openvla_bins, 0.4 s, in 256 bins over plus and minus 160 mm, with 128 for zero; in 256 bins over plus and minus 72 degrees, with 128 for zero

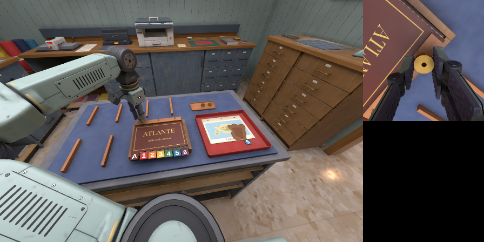R -190 -22 557, 0 71 70, -75 -46 47, 24. Base. Camera 1350, 0 -71 -71

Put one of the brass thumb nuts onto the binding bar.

128 136 136 128 128 128 31 128 128 128
